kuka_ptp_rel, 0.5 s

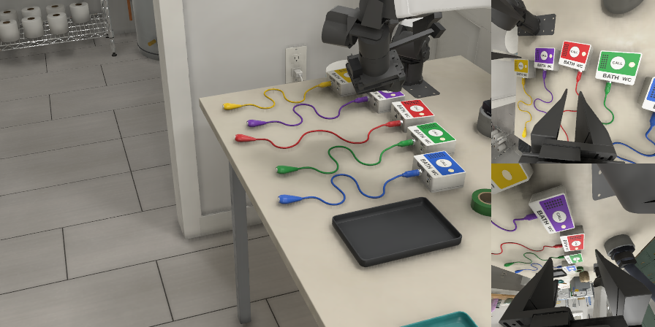R joints 35 -40 128 74 67 -49, 156 -190 134, 2 48 -88, -100 3 0, 75. L joints 45 26 77 71 59 39, 247 -42 136, -31 -42 -85, 5 89 -46, 21. Camera 880 1035 716, -23 -81 -53, -96 29 -3

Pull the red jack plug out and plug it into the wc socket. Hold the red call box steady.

R: PTP_REL {A1 -2.81, A2 1.19, A3 -2.29, A4 1.68, A5 -0.73, A6 -1.51}
L: PTP_REL {A1 -0.24, A2 0.00, A3 -1.92, A4 2.36, A5 0.00, A6 -0.29}
